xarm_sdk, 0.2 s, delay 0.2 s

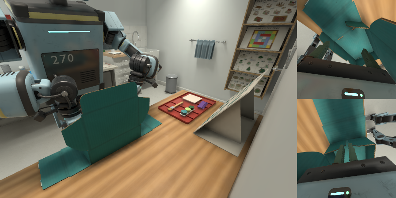R 401 -141 72, -1 0 -100, -100 7 1, 14. L 406 102 113, -4 -26 -96, 60 -77 19, 101. Base. Camera 854 -231 442, -63 63 -45, 71 71 1
right.set_servo_cartesian([400.7, -141.2, 72.4, 179.7, 0.0, -94.0])
right.set_gripper_position(107)
left.set_servo_cartesian([405.5, 102.1, 112.6, 169.0, 10.9, 35.9])
left.set_gripper_position(780)
base.move(0.0, 0.0, 0.0)

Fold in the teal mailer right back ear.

right.set_servo_cartesian([397.7, -141.1, 61.3, 179.6, -0.1, -94.1])
right.set_gripper_position(110)
left.set_servo_cartesian([396.2, 156.3, 100.2, 172.3, 28.2, 65.0])
left.set_gripper_position(803)
base.move(0.1, 0.0, 0.0)
